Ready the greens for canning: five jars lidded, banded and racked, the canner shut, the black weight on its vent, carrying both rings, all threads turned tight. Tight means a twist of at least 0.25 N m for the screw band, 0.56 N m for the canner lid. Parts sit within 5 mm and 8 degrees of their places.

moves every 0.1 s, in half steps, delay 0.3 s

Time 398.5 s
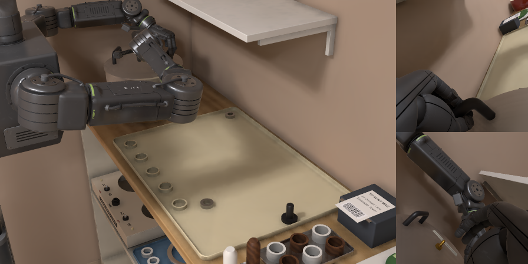C529 R449645637490581558487441580036t513515604i520564605m506563605r492534555l482533550e484632524 L469661667522595477410529533000t514464603i519454606m504466599r492464547l481465542e370626660

R527484443499512524500e521520446 L488458503491492487500t498518502i501482499m500479506r500501503l500501502
R543476412499520538500e528534413 L482448482489496489500t499518502i500481498m501480505r500503504l501502505
R555472390500524550500e529540391 L479450453493502495500i500491500m501480503r500502505l501502503
R563468373499528560500 L481474405497510508500m501488501r500500503l501501504
R571466363498532566500 L483502369504514519500t500502500i500502501m500494501r500500503l500500503
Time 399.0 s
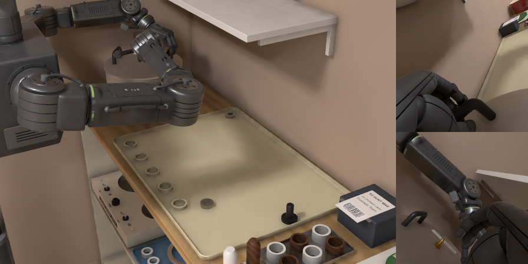C529 R451644633486580559495440580036t513515604i520564605m506563605r492534555l482533550e487634517 L468658668526593475411533531019t513476604i520441605m504449604r492465549l481466544e367625660

R573464358498534568500 L486526343507516523500m501500500
R572464355498534570500 L490538334509514523500m500502500r500500502
R572466355500534570500e490512348 L498546331512508522500m500501500
R570466355500534570500 L510550330514502518500
R570466355500534570500 L530554334517494512500e576510501
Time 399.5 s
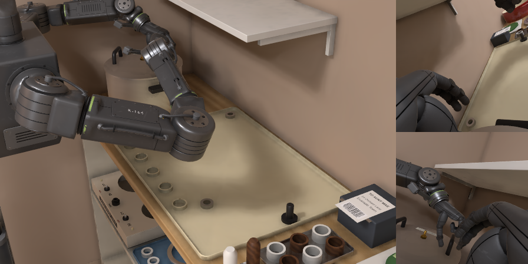C529 R464637608467570564536447577036t513515604i520564605m506563605r492534555l482533550e490643490 L465656646517595474411526537036t513485604i520436605m505436605r492466554l482467549e364623660

R570466355498532570500 L549554339519490506500
R567466363498530566500 L572552349520488504500
R561468372499528562500 L589550358522488505500
R551472389500524552500 L598548371519488506500
R541476408499520542500 L601544383517490508500
